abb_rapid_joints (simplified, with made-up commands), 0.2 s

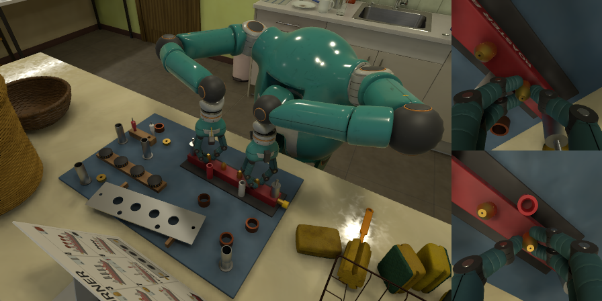R joints 97 40 -72 104 -91 90 -61, 429 -18 66, 6 1 -100, 82 -57 5, 6, tips 0 -12 145, 12 11 146, -12 12 146. L joints 107 64 -89 124 -85 79 -127, 385 154 65, 7 7 -100, -87 49 -2, 6, tips 0 11 145, 12 -12 146, -12 -12 146. Torso joints 469. Base. Camera 833 493 683, -50 -54 -67, -75 66 2
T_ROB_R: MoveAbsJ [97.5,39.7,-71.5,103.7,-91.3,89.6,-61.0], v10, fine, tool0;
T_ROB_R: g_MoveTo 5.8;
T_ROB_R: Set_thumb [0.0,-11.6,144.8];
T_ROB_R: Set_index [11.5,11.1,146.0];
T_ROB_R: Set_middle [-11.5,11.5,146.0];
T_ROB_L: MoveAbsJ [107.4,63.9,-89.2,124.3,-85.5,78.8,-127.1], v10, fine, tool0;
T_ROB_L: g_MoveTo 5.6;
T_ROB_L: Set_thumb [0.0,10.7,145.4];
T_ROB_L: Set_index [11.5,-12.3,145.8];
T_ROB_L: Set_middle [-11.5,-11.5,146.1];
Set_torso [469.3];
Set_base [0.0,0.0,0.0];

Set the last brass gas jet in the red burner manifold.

T_ROB_R: MoveAbsJ [99.1,39.2,-72.7,104.4,-92.1,90.1,-32.9], v40, fine, tool0;
T_ROB_R: g_MoveTo 0.0;
T_ROB_R: Set_thumb [0.0,-1.3,140.5];
T_ROB_R: Set_index [11.5,1.7,142.4];
T_ROB_R: Set_middle [-11.5,3.4,142.7];
T_ROB_L: MoveAbsJ [107.8,64.0,-89.0,124.6,-85.4,79.0,-126.8], v10, fine, tool0;
T_ROB_L: g_MoveTo 0.0;
T_ROB_L: Set_thumb [0.0,-0.5,140.3];
T_ROB_L: Set_index [11.5,-3.2,142.5];
T_ROB_L: Set_middle [-11.5,-1.7,142.1];
Set_torso [468.0];
Set_base [-0.2,0.0,0.0];
